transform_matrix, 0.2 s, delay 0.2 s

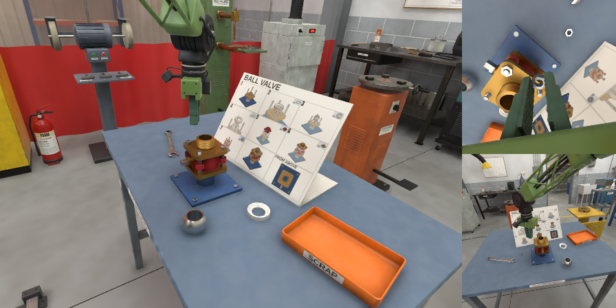R 994 228 167, 0 0 -100, 91 42 0, 16. Base. Camera 394 -186 466, 79 39 -48, 46 -89 5
matrix: -0.419 0.908 0.001 0.994 0.908 0.419 0.001 0.228 0.000 0.001 -1.000 0.167; gripper: 0.016
base: 0.000 0.000 0.000

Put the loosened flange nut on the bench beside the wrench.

matrix: 0.205 0.979 0.002 0.989 0.979 -0.205 -0.001 0.255 -0.001 0.002 -1.000 0.153; gripper: 0.013
